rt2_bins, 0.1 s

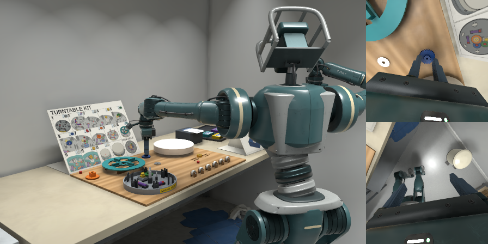R 306 -293 263, -1 0 -100, 0 -100 0, 110. L 564 441 41, 0 0 -100, 100 -8 0, 28. Base. Camera -1096 687 531, 95 -25 -20, -25 -97 1

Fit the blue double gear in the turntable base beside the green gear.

0 128 128 128 128 128 128 0 128 127 125 128 128 128 189 128 128 128
